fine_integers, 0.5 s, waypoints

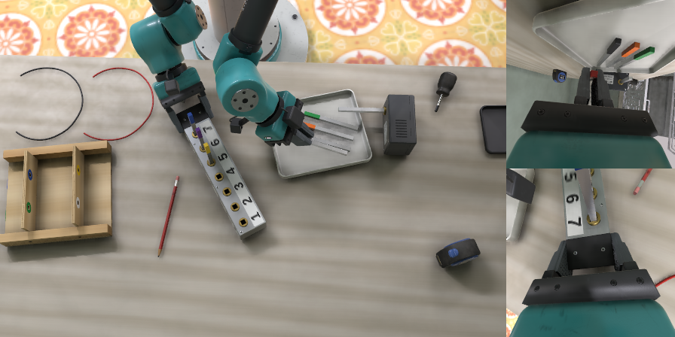R 672 -74 25, 73 34 -60, 42 -91 0, 60. L 744 153 67, 24 62 -75, -93 36 -1, 7. Camera 1185 68 1140, -33 -2 -94, 5 100 -3
67167,-7424,2504,-25822,-5714,-13005,5993,74429,15250,6693,-14157,20471,5279,725

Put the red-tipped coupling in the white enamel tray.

67198,-7407,2361,-25862,-5712,-13012,4994,74409,15398,5815,-14158,20512,5322,25
